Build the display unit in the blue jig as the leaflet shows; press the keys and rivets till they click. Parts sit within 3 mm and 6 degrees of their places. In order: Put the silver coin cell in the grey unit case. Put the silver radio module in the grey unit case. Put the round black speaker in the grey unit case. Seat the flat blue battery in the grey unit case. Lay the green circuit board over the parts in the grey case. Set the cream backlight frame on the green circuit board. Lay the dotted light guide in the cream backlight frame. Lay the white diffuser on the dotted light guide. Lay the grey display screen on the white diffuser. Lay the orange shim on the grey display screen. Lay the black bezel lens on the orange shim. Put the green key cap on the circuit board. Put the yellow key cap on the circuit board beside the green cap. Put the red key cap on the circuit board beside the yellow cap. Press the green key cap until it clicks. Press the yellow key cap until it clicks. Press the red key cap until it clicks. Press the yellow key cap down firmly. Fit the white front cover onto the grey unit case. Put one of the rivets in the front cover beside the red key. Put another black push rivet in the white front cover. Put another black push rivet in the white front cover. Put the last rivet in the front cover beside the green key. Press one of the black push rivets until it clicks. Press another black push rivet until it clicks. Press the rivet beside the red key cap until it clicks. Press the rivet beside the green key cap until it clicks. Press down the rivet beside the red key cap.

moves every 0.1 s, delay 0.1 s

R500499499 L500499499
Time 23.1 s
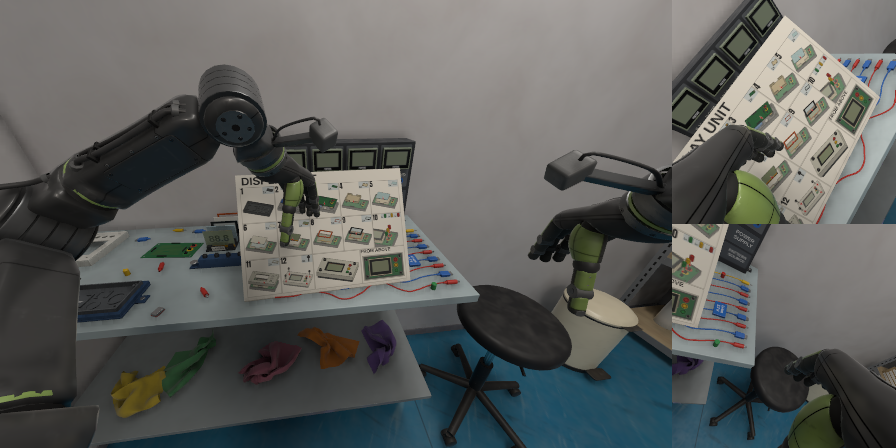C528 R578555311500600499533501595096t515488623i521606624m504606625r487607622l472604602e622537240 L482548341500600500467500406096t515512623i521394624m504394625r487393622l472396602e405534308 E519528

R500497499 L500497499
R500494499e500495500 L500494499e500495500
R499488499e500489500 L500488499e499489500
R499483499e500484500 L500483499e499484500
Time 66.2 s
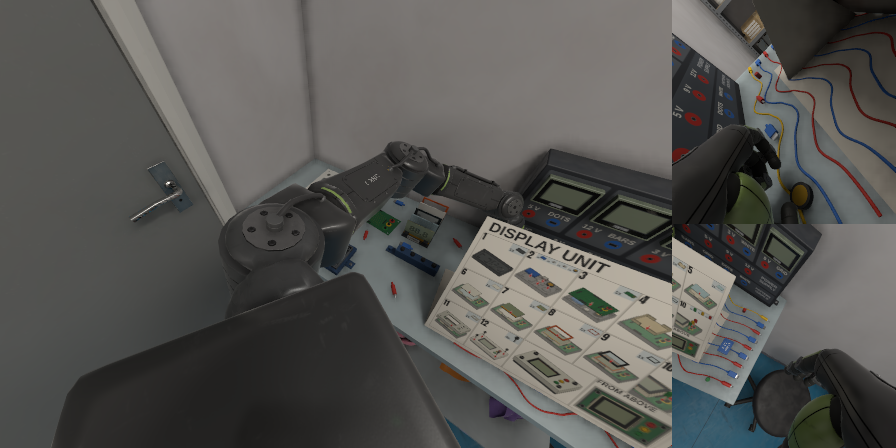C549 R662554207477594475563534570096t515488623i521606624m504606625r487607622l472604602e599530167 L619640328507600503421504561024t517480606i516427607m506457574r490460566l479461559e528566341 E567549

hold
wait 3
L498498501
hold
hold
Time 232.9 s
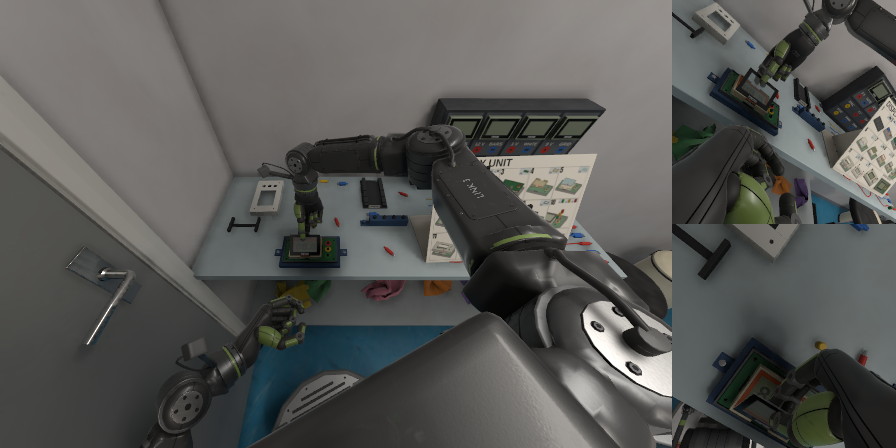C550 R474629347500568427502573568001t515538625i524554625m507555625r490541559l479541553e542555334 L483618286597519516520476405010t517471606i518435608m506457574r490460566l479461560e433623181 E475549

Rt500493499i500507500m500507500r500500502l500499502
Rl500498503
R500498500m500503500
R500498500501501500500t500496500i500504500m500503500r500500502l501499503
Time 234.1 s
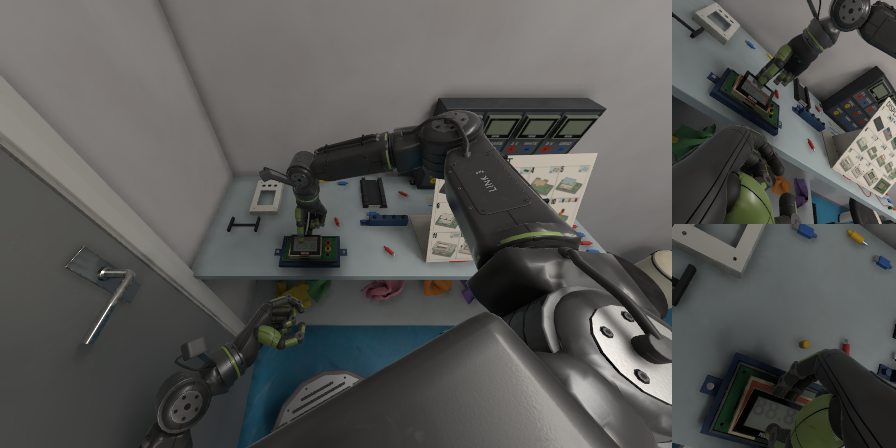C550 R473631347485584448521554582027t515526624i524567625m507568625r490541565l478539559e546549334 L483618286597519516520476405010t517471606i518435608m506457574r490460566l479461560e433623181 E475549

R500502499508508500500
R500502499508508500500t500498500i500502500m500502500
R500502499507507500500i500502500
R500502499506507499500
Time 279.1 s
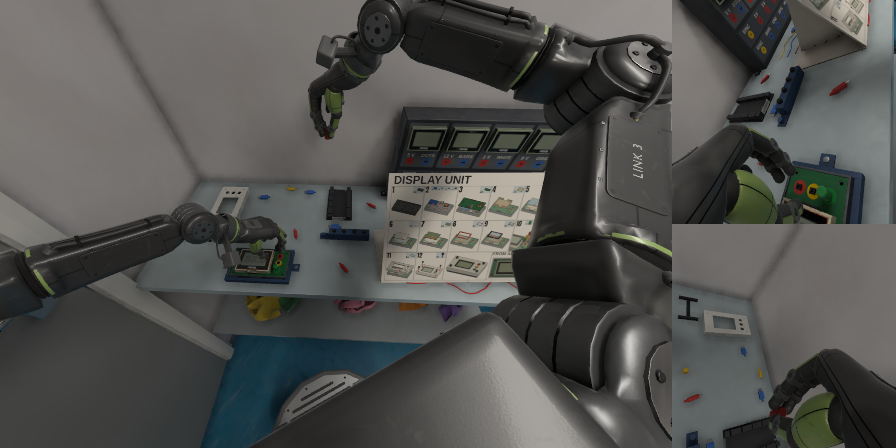C550 R492561368500600500426500567004t515537625i524553625m506557626r490543556l478542551e581525322 L453628337502600504423504437024t515473624i523434626m507434625r490460566l478460559e390559263 E475549

L484503539e521515517
L485506537e525518519
L487507533e527516519
L491510523
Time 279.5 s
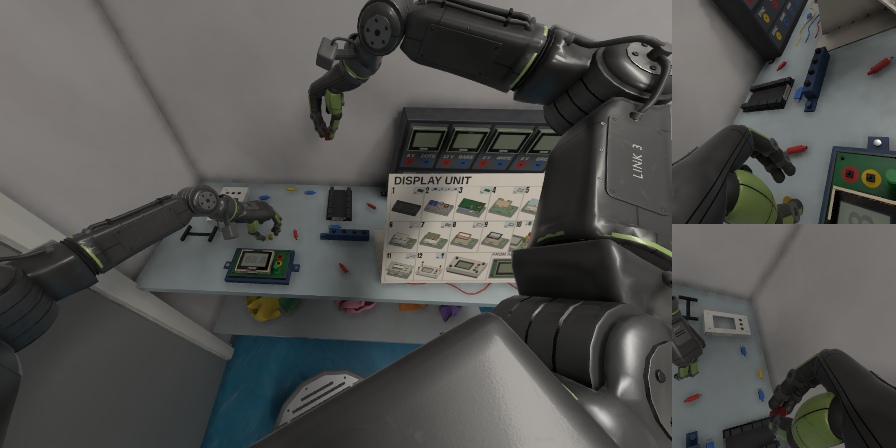C550 R492561368500600500426500567004t515537625i524553625m506557626r490543556l478542551e581525321 L447631354503600503423504437024t515473624i523434626m507434625r490460566l478460559e400566270 E475549

L494511512
L496507504
hold
hold
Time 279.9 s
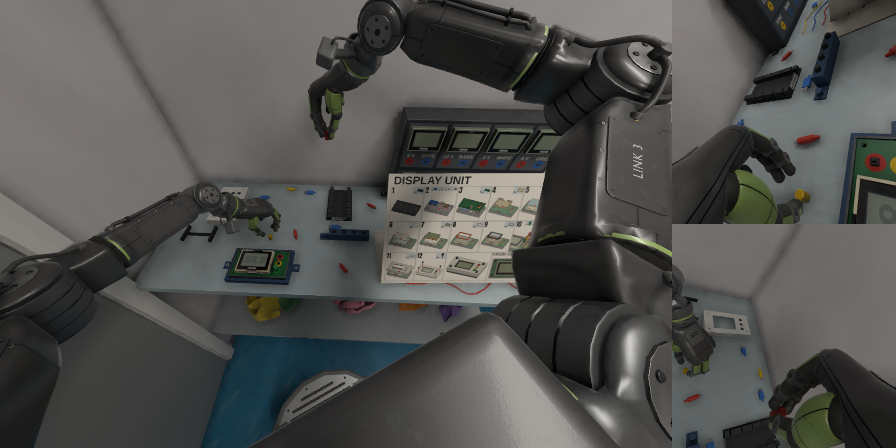C550 R492561368500600500426500567004t515537625i524553625m506557626r490543556l478542551e581525321 L446634358503600504423504437024t515473624i523434626m507434625r490460566l478460559e404569272 E475549

hold
L499507499
L499515499
L499516498
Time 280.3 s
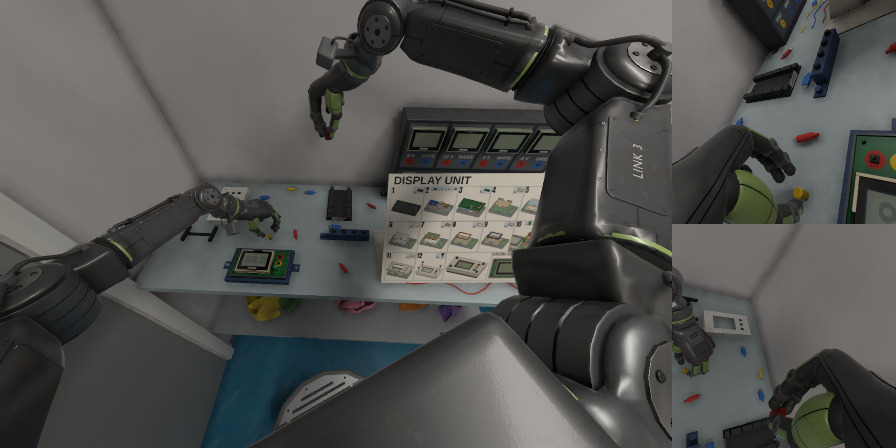C550 R492561368500600500426500567004t515537625i524553625m506557626r490543556l478542551e581525321 L445638358503600504423504437024t515473624i523434626m507434625r490460566l478460559e405571272 E475549

L499513498
L500510498
L500507498
hold
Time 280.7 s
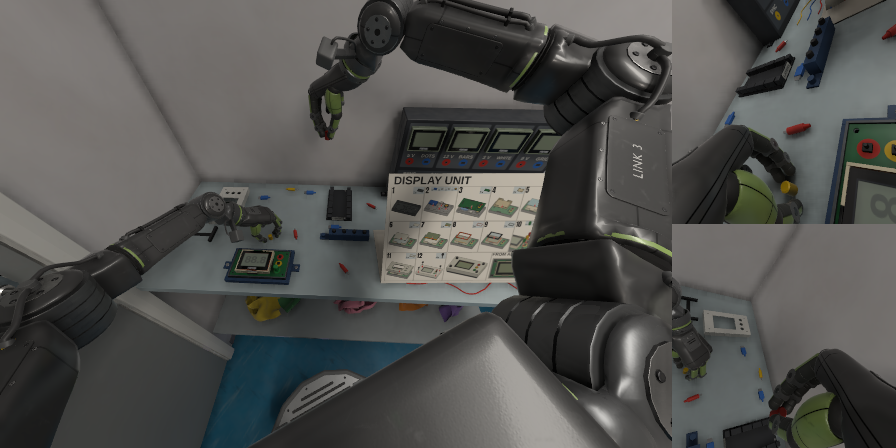C550 R492561368500600500426500567004t515537625i524553625m506557626r490543556l478542551e581525321 L445642358503600504423505436025t515473624i523434626m507434625r490460566l478460559e407574272 E475549

L499503498500501501500
hold
hold
L500499498
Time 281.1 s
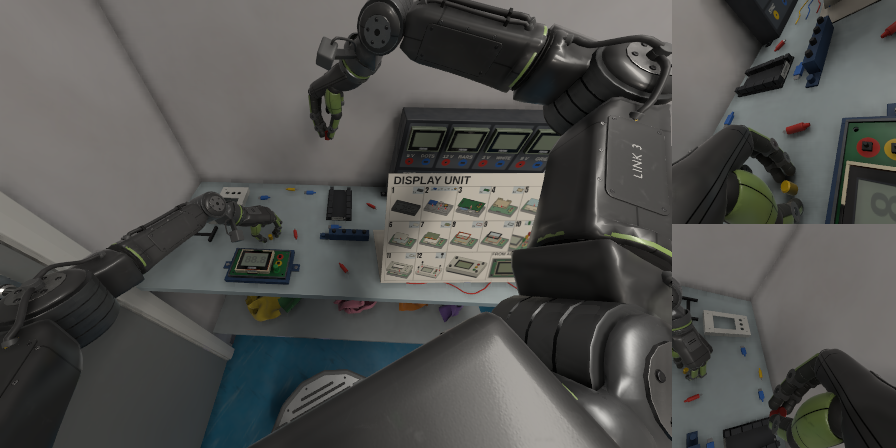C550 R492561368499600500426500567004t515537625i524553625m506557626r490543556l478542551e580525322 L445642358502600504422504437024t516473624i523434626m507434625r490460566l478460559e408574273 E475549

L500495498t499495500i500506500m500505500
hold
Lt500495500i500506500
Lt500496500i500506500m500505500
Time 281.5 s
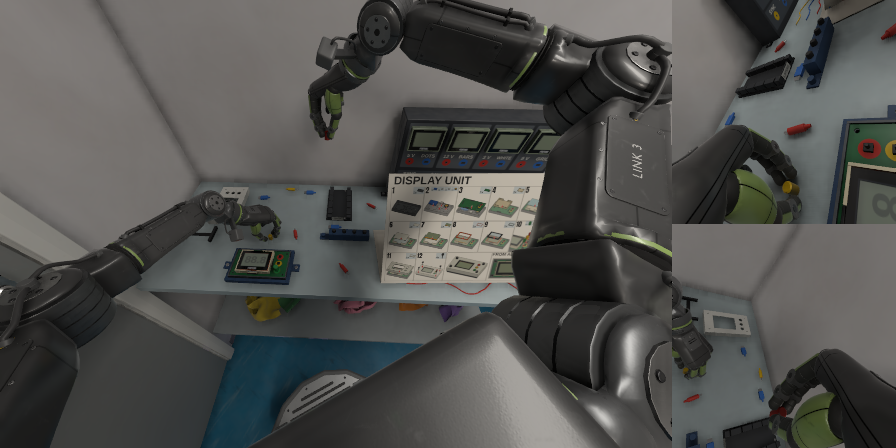C550 R492561368500600500426500567004t515537625i524553625m506557626r490543556l478542551e581525321 L445641358502600504422504437016t515469624i524439626m507438625r490460566l478460559e407573272 E475549

Lt500497500i500506500m500505500
Lt500496500i500506499m500505500
Lt500496500i500507499m500505500
Lt500499500i500502500m499501500
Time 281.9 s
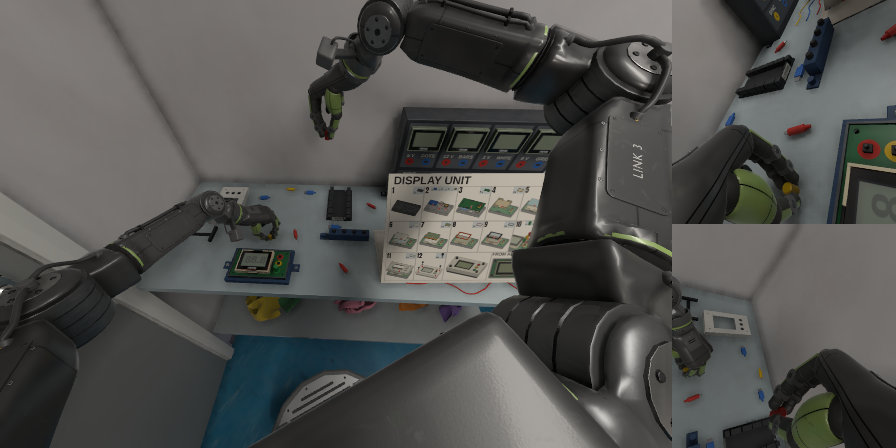C550 R492561368500600500426500567004t515537625i524553625m506557626r490543556l478542551e581525321 L445641358502600504422504437008t515466625i524445626m507443625r490460566l478460559e407573272 E475549

Lt501495498i499502499m499502499r500500499
Lt501490496i499504498m499504497r500500497l501500498
Lt501488496i499505498
Lr500500497l501500497
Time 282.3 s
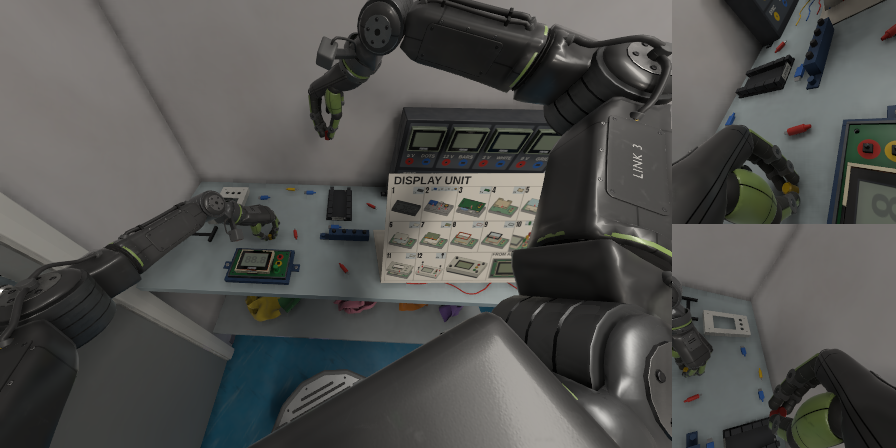C550 R492561368500600500426500567004t515537625i524553625m506557626r490543556l478542551e581525321 L445641358502600504422504437005t515464624i524446625m506444625r490460564l479460558e407573272 E475549

L500498498i498506498m500505498r500500497
L500495498l500500498
L499491499r500500497l500500498
L499486499
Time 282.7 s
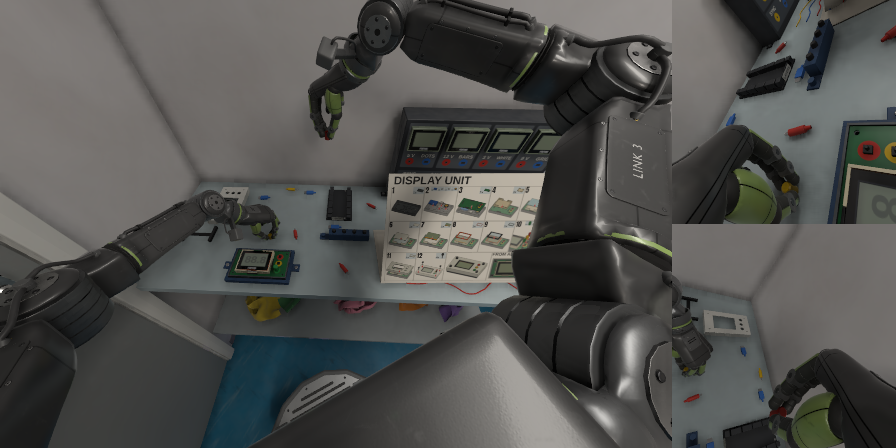C550 R492561368500600500426500567004t515537625i524553625m506557626r490543556l478542551e581525321 L445640358502600504422504437004t515464624i524446625m506443625r490460561l479460555e406573272 E475549

L500483499r500499497l500499498
L500482498e496489501
L500485498r500499498l500499498e497490501
L500490499e500496501
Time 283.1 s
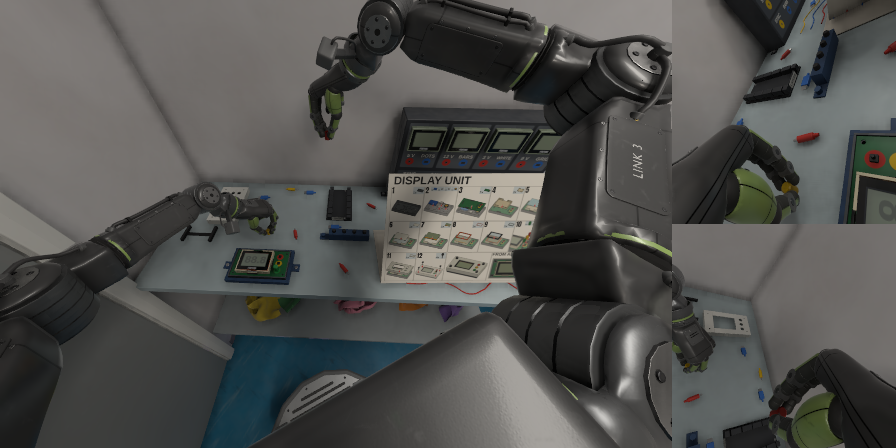C550 R492561368500600500426500567004t515537625i524553625m506557626r490543556l478542551e581525321 L445633358502600504422504437004t515464624i524446625m506443625r490459558l478459553e404568272 E475549

Lr500499498l500499498e502500501
hold
hold
L502491491r499499499
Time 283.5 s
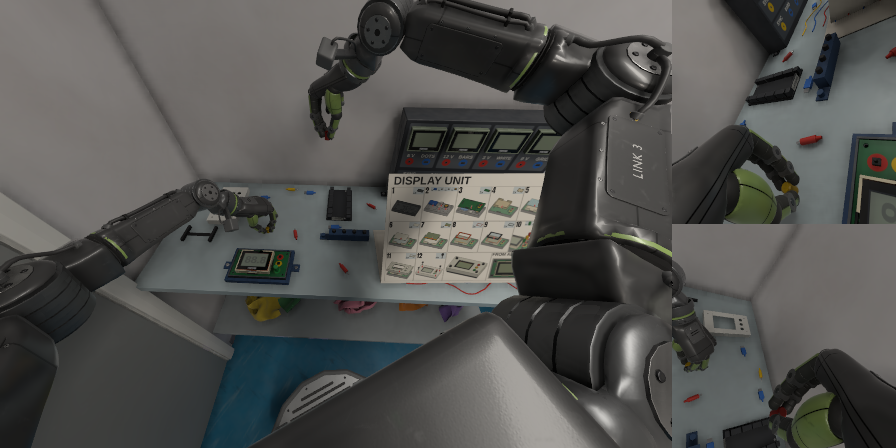C550 R492561368500600500426500567004t515537625i524553625m506557626r490543556l478542551e581525321 L445632358502600504422504437004t515464624i524446625m506443625r490458556l478458551e404568272 E475549

L506485482
L512487470e478485487
L517495459e477484485
L519499454500500499500e478487483
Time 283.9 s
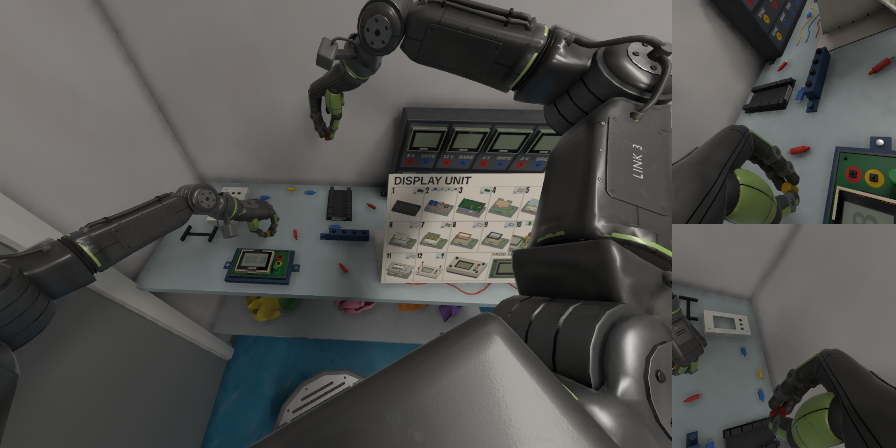C550 R492561368500600500426500567004t515537625i524553625m506557626r490543556l478542551e581525321 L449628348501600504422504437004t515464624i524446625m506443625r490458556l478458551e397563268 E475549

L519502456e484489487
L515507467
L509512480
L504508490
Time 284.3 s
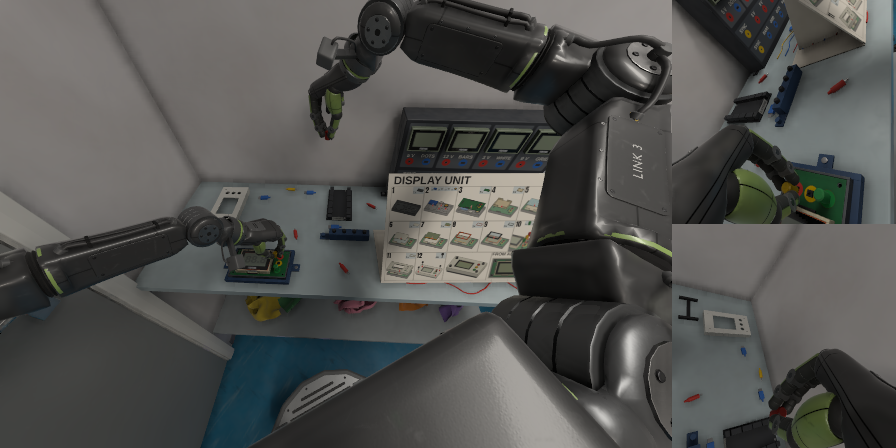C550 R492561368499600500426500567004t515537625i524553625m506557626r490543556l478542551e581525322 L457631332502600505422504437004t515464624i524446625m506443625r490458556l478458551e389558262 E475549

hold
L499499498
hold
hold
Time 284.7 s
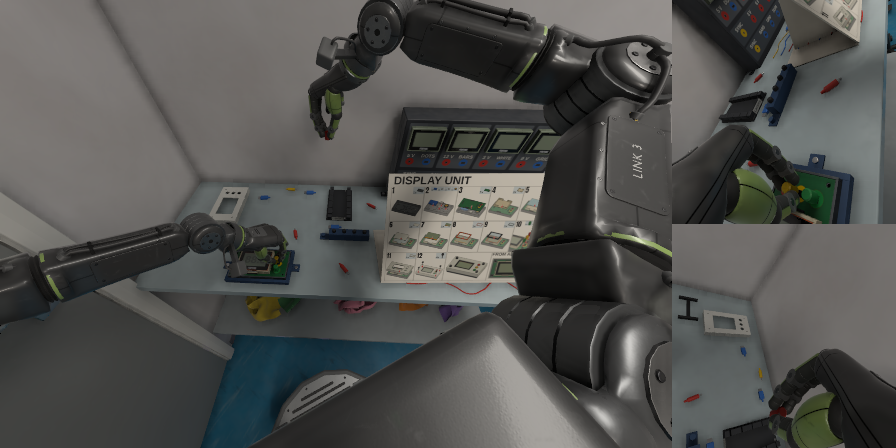C550 R492561368500600500426500567004t515537625i524553625m506557626r490543556l478542551e581525321 L457632331502600504422504437004t515464624i524446625m506443625r490458556l478458551e389559262 E475549

L500502499
L500504499
L500503499
L500502500
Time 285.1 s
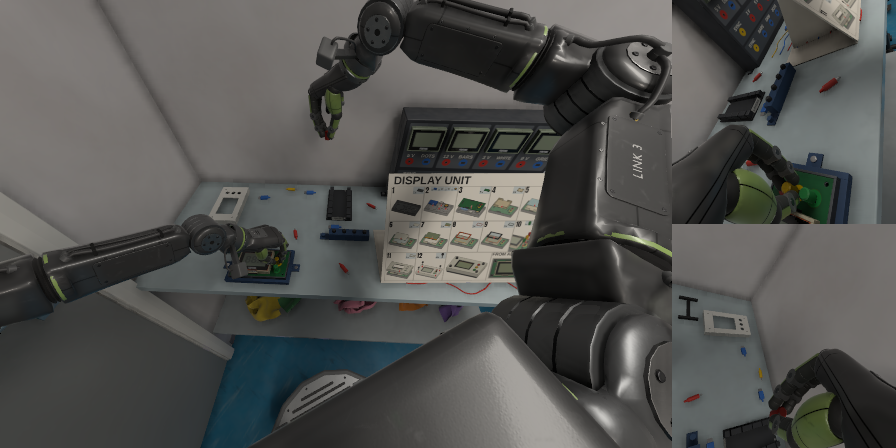C550 R492561368500600500426500567004t515537625i524553625m506557626r490543556l478542551e581525321 L457634331502600504422504437004t515464624i524446625m506443625r490458556l478458551e390560262 E475549

L500501500
L500501500
L500501499
L500501498
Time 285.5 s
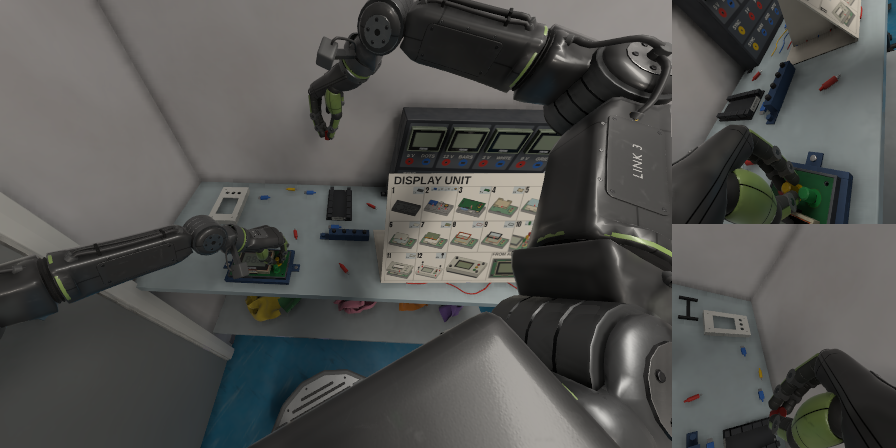C550 R492561368500600500426500567004t515537625i524553625m506557626r490543556l478542551e581525322 L457635332502600504422504437004t515464624i524446625m506444625r490458556l478458551e390561262 E475549

hold
L500500499
hold
hold
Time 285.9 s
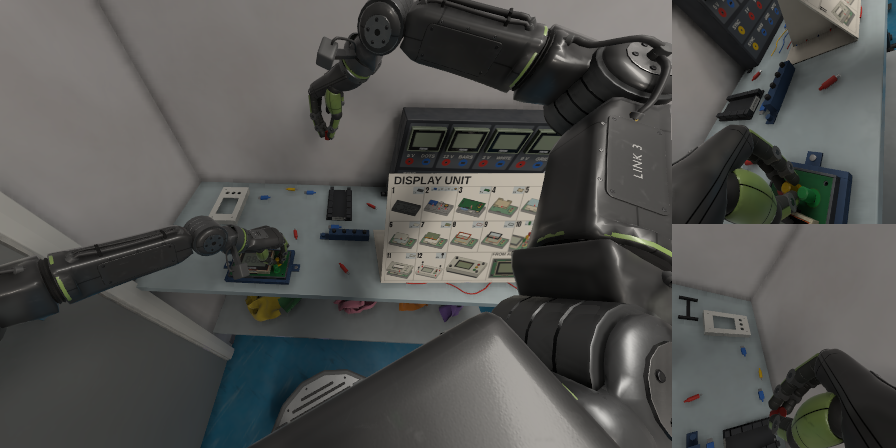C550 R492561368500600500426500567004t515537625i524553625m506557626r490543556l478542551e581525322 L457635332502600504422504437004t515464624i524447625m506444625r490458556l478458551e390561262 E475549

Lt501493498i499504498m500504498
Lt500498499i500501499m500501499
Lt500501500i500499500m500499500
Lt500503500i500497500m500496500
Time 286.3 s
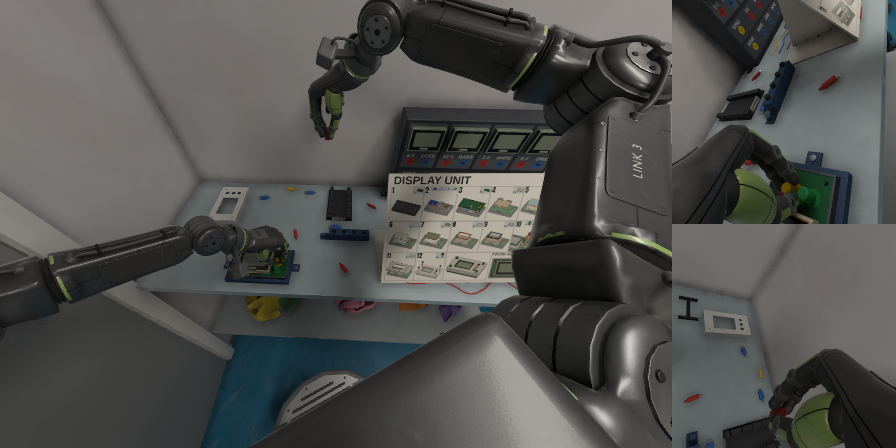C550 R492561368500600500426500567004t515537625i524553625m506557626r490543556l478542551e581525322 L457635332502600504422504437006t515465624i524446625m506443625r490458556l478458551e390561262 E475549

Lt500503500i500496500m500496500
hold
L500499499i500497500m500498500r500500501
Lt500501500
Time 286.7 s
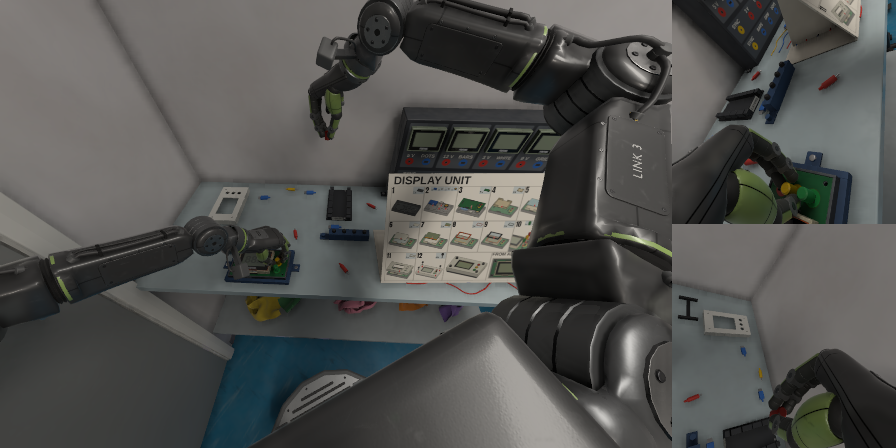C550 R492561368500600500426500567004t515537625i524553625m506557626r490543556l478542551e581525321 L457635332502600504422504437013t515468624i524442625m506439625r490458556l478458551e390561262 E475549

Lt500502500i500498500m500498500
L500499499
L501499499t500504500i500495500m500498500r500501502l500501502
Lt500504501r500502503l501502503
L500498499r500502506l501502505
L500493499r500501505l500501503
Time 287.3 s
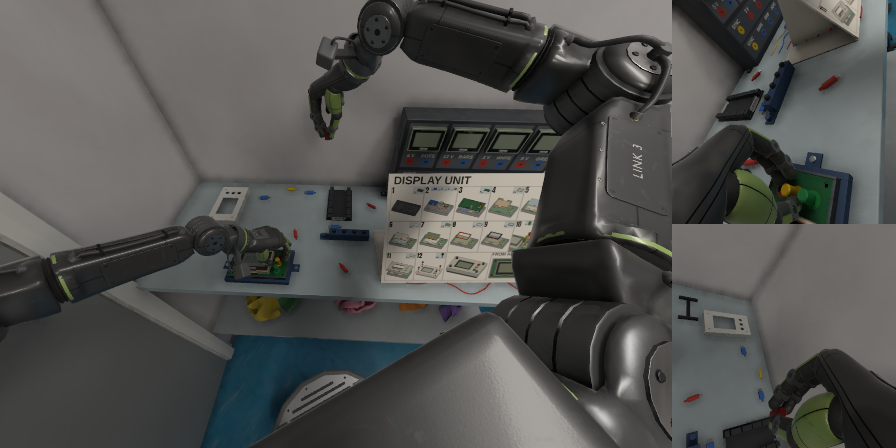C550 R492561368500600500426500567004t515537625i524553625m506557626r490543556l478542551e581525321 L457635332502600504422504437019t515471624i524437625m506437625r490459559l478460553e390561263 E475549

L499487499
L499482499t500499500r500500502l500500502
L500481499t500498500r500500502
L500487499r500500502e499491500
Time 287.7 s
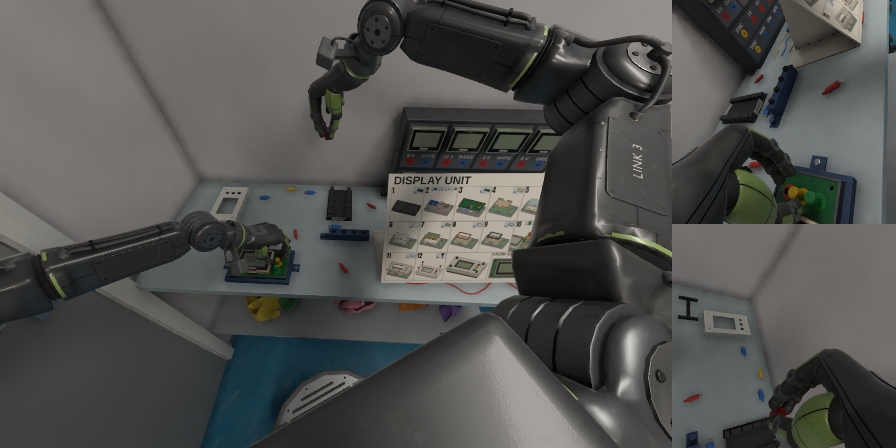C550 R492561368500600500426500567004t515537625i524553625m506557626r490543556l478542551e581525321 L457631332502600504422504437021t515472625i524436625m506437625r490460563l478460556e390559262 E475549

Lr500500502l501500502
hold
hold
R497504496500504500500 L504492491500499500500l500500501
